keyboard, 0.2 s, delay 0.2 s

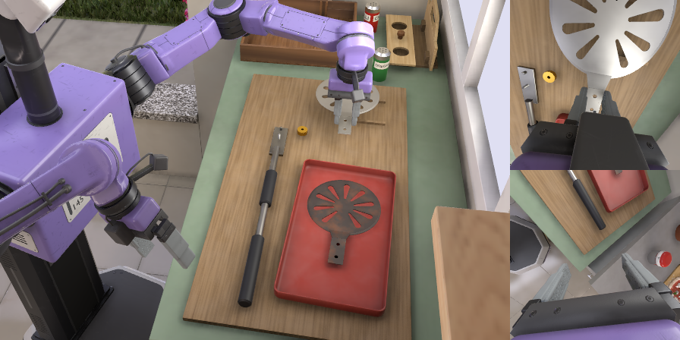R -158 784 589, 42 90 -7, 76 -40 -51, 94. L 209 890 1063, 1 100 0, 99 -1 -15, 30. Camera 969, -1 71 71, 100 1 0

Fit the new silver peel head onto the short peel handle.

L> a46 f8 w7 e1 x30
